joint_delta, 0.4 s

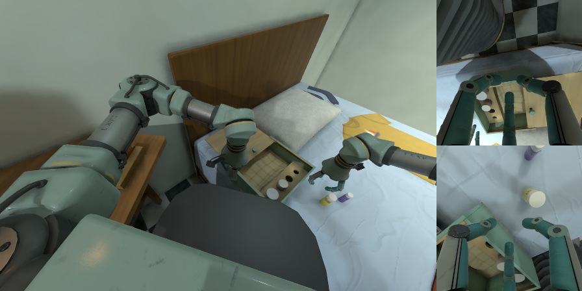R joints 87 51 -113 93 -115 76 33, 494 -336 618, -1 0 -100, -98 19 1, 52, tips 0 -34 147, 29 17 146, -30 17 146. L joints 88 21 -97 119 -127 101 141, 387 42 719, 0 0 -100, 28 96 0, 30, tips 0 23 147, 20 -12 147, -20 -11 147. Torso joints 179. Base. Camera 100 19 1211, 62 17 -77, 26 -96 0

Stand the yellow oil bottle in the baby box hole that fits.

R489504500484502488487501t500500500i499500500m500500500 L500500500500500500500501t500500500i500500500m500500500 B500500500
